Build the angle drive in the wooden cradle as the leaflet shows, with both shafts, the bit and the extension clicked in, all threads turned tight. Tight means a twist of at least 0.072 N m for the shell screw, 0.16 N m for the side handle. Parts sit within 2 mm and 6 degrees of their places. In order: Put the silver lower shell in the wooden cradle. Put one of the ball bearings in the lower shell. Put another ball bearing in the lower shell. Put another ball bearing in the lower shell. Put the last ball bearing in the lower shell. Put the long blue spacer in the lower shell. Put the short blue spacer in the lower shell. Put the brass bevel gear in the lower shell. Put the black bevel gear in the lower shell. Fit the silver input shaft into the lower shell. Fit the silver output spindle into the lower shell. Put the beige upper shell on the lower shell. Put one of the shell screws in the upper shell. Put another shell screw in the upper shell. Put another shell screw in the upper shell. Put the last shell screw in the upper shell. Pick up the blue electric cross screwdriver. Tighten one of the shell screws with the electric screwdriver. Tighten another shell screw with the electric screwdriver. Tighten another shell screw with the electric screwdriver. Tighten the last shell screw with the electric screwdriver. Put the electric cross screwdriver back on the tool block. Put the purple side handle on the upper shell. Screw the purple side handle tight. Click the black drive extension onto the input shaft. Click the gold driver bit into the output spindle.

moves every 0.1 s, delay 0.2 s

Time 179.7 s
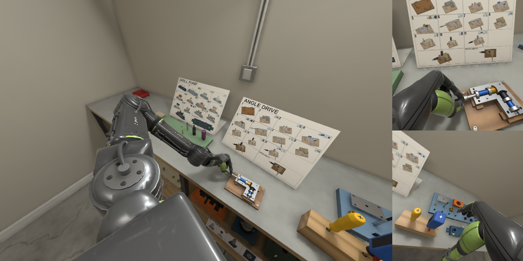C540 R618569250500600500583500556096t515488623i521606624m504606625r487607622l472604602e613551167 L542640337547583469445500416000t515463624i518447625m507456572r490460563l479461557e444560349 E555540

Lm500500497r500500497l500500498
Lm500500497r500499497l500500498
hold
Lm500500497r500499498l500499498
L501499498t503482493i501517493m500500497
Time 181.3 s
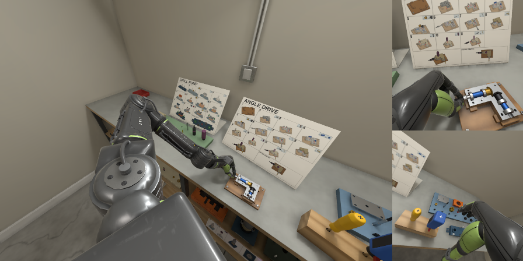C540 R618569250500600500583500556096t515488623i521606624m504606625r487607622l472604602e613551167 L546640334547583469445500416000t515462624i517447625m507455562r490458556l478459551e449561351 E555540

L506499495
L508499493500501500500
L510499492t506482493i503518492r499499500l500499500
hold
Lt504483493i502519491
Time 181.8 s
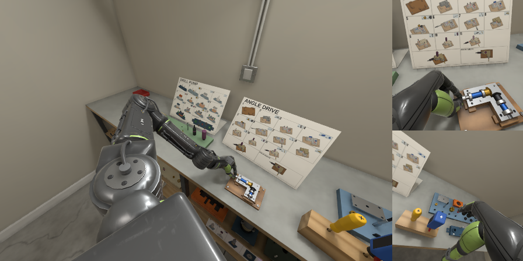C540 R618569250500600500583500556096t515488623i521606624m504606625r487607622l472604602e614551167 L547640334547583470445500416000t513462623i517447625m507455562r490458556l478459551e451561351 E555540

hold
hold
L503498495
L499498498
L495498500
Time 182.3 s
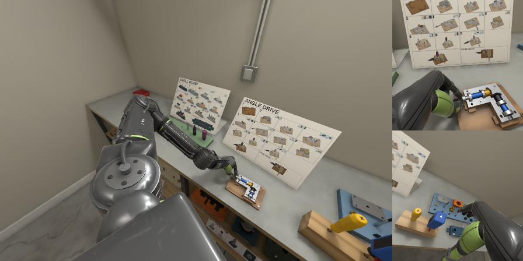C540 R619569249500600500583500556096t515488623i521606624m504606625r487607622l472604602e614551166 L548640333546583470446500416000t513463623i518447625m507455562r489457556l478458551e452561351 E555540

L492498502
L493499502
hold
hold
L498499500t501483494
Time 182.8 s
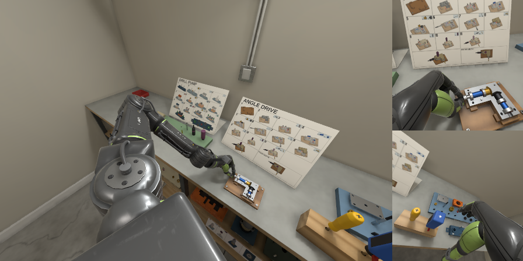C540 R618569250500600500583500556096t515488623i521606624m504606625r487607622l472604602e613551167 L545640335547583469444500417000t515462623i518447625m507455562r489457556l478458551e446561351 E555540

L500499499
L501499498t501484494i502517492
L501499498t501488496i501513495
L501499498t501496499i502505499
Lt501501500i501499500
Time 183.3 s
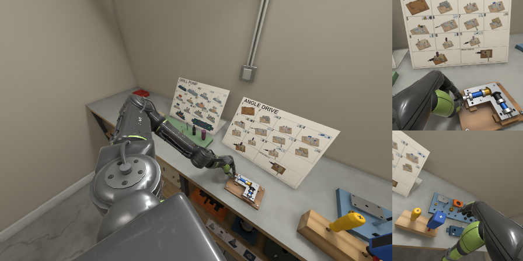C540 R618569250500600500583500556096t515488623i521606624m504606625r487607622l472604602e613551167 L546640334547583469444500417000t513462623i516447625m507455562r489457556l478458551e448561351 E555540

Lt501503500i501497500
Lt501505500i501496500
L500499499t501507500i499492499m500501505r500501502l501502503
Lt501504500i499491499m500501506r500502506l500501503
Li498495500m500500507r500501504l500501504
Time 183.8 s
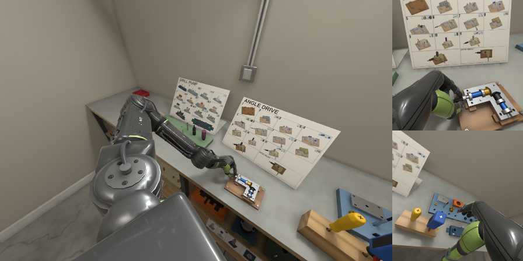C540 R618569250500600500583500556096t515488623i521606624m504606625r487607622l472604602e613551167 L546640334547583469445500417003t514467624i518442626m507455563r489457556l478458551e448561351 E555540

Lt500500501i498499501m500500506l500501502
L499499499m500500505r500500502l500500502
hold
Lr500500502l501500502
Lm500500501r500500502
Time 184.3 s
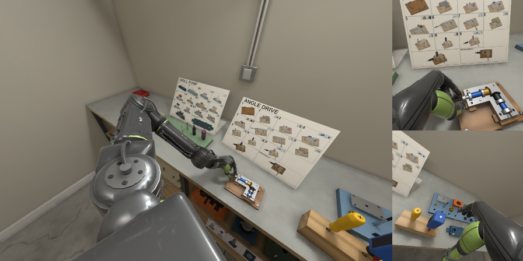C540 R618569250500600500583500556096t515488623i521606624m504606625r487607622l472604602e613551167 L546640334547583469444500417009t515470625i515436626m507456573r490459563l478459557e448561351 E555540

L500498499r500500502
L499494499r500500502l500500501
L499488499t501505500i500495500
L496482503502500500500r500501501
L491477509505499499500t500504500l501501501
L484474518513498499500
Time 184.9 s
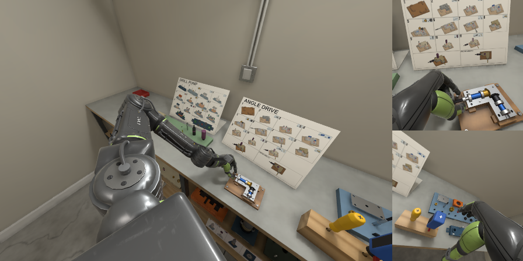C540 R618569250500600500583500556096t515488623i521606624m504606625r487607622l472604602e613551167 L546636334547583469445500417012t515472625i515434626m507456574r490459565l478460558e447560351 E555540

L478473526522498499500
L475475531529498499500
L474478532533498499500
L474482532535498499500
L476486530535500501500e488496493
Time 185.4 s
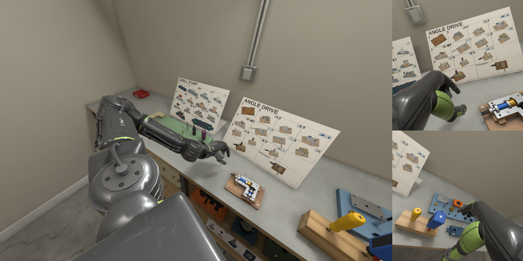C540 R618569250500600500583500556096t515488623i521606624m504606625r487607622l472604602e613551167 L536624348549587502448531421016t515475625i515432626m507456574r490460566l479461559e433558344 E555540

L477489529535501503500
L478491528535503504500
L477494528535504505500
L477495528534505506500
L477496529533507509500
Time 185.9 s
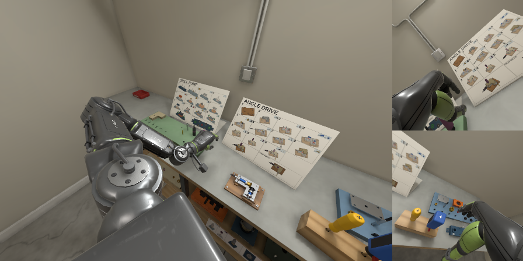C540 R618570250500600500583500556096t515488623i521606624m504606625r487607622l472604602e613552167 L522617368547567557443573461016t515475625i515432626m507456574r490460566l479461559e425557339 E555540

L478497530532509511500
L477497531531510513500
L477497532530511514500
L475498534529513516500
L474499534526514519500
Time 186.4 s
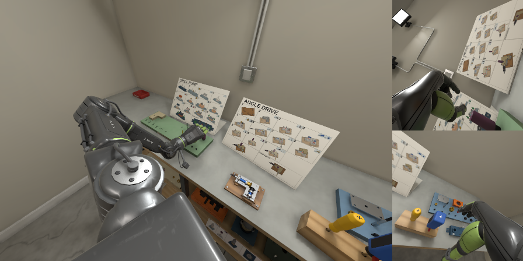C540 R618570250500600500583500556096t515488623i521606624m504606625r487607622l472604602e613552167 L512615385548538579428569510016t515475625i515432626m507456574r490460566l479461559e423556337 E555540

L472499538524514522500
L471499540521514523500
L470500543517514523500
L470502543514512523500
L475509535509508518500
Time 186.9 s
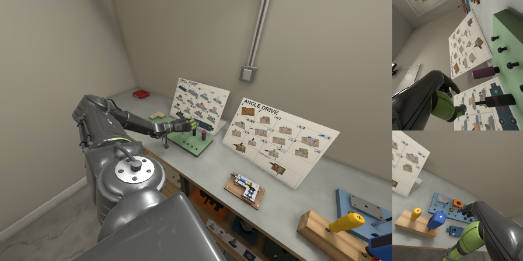C540 R618570250500600500583500556096t515488623i521606624m504606625r487607622l472604602e613552167 L496615408560522577420521556016t515475625i515432626m507456574r490460566l479461559e424555338 E555540

L482514525505504511500
L490515513503502505500
L496513504
L499507499
hold
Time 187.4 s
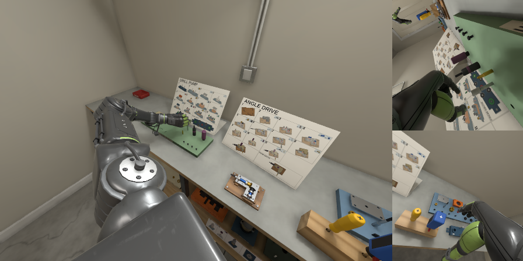C540 R618570250500600500583500556096t515488623i521606624m504606625r487607622l472604602e613552167 L488622420562526574423500564016t515475625i515432626m507456574r490460566l479461559e432559343 E555540

hold
hold
hold
hold
L499503499
L499508498500499500500
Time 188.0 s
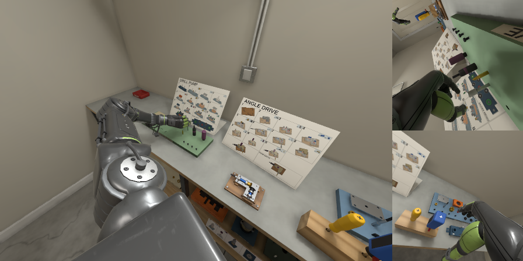C540 R618570250500600500583500556096t515488623i521606624m504606625r487607622l472604602e613552167 L488623420562525575423500564016t515475625i515432626m507456574r490460566l479461559e433561344 E555540

L499511498
L499511498
L500510498
L500508499
L500504499
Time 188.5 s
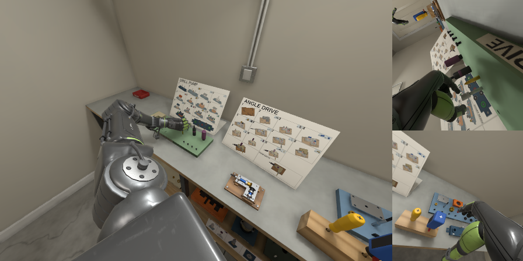C540 R618570250500600500583500556096t515488623i521606624m504606625r487607622l472604602e613552167 L487629420561526575422500563016t515475625i515432626m507456574r490460566l479461559e436563345 E555540

hold
hold
L500498498t500493500i500506500
hold
Lt500493500i500507500
Lt500494500i501507500
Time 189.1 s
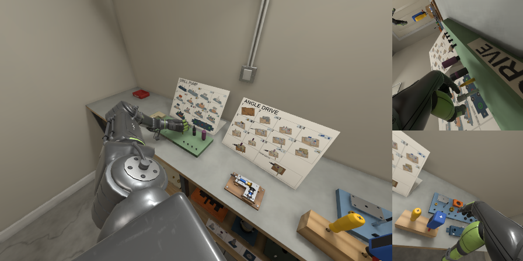C540 R618570250500600500583500556096t515488623i521606624m504606625r487607622l472604602e613552167 L487631420561526575422500563014t515473625i515433626m507456574r490460566l479461559e438565346 E555540

Lt500495500i501507500
hold
Lt501493497i501508497
Lt501486495i502514495m500500497r500500497l500500498
Lt502481493i503518493
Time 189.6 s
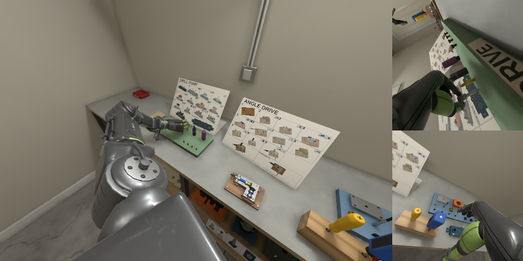C540 R618570250500600500583500556096t515488623i521606624m504606625r487607622l472604602e613552167 L487631420561526575422500563003t515466625i516441627m507456574r490460566l479461559e438565346 E555540

Li503517493m500500497r500500497l501500497
Li503518493m500500497r500500497
Lm500500497l501499498
Lt502481493m500500497r500500497l500500498
hold
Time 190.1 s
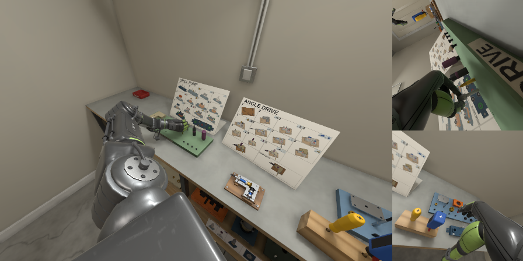C540 R618570250500600500583500556096t515488623i521606624m504606625r487607622l472604602e613552167 L487631420561526575422500563001t515465624i516442626m507456570r490460562l479461556e438565346 E555540

Lm500500497r500499497l500500498
hold
Lt501482494m500500497r500499498l500499498
hold
Lm500499498r500499499l500499499
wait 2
